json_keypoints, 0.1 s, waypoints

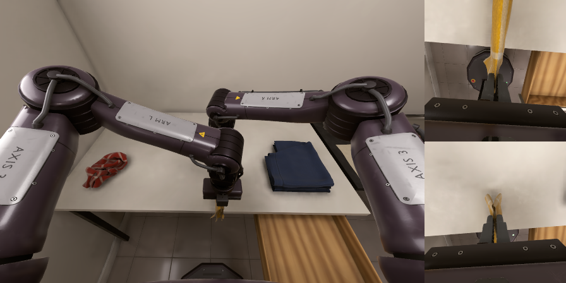R 525 -35 977, 0 0 -100, -2 -100 0, 5. L 349 -31 977, 0 0 -100, -2 -100 0, 4. Base. Head 0 46. Camera 135 -2 1496, 70 0 -72, 0 -100 0
{"right": {"points": [524.6, -34.7, 1097.4, 525.0, -22.4, 977.4, 524.6, -47.1, 977.5]}, "left": {"points": [348.5, -30.3, 1097.2, 348.4, -42.6, 977.2, 348.9, -18.5, 977.2]}, "base": [0.0, 0.0, 0.000], "head": [0.001, 0.799]}

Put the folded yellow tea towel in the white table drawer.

{"right": {"points": [524.9, -35.6, 1097.2, 525.3, -22.8, 977.3, 525.1, -47.8, 977.2]}, "left": {"points": [349.4, -31.2, 1097.1, 348.7, -43.3, 977.0, 349.3, -18.5, 977.1]}, "base": [-39.4, -30.2, -0.002], "head": [0.001, 0.816]}
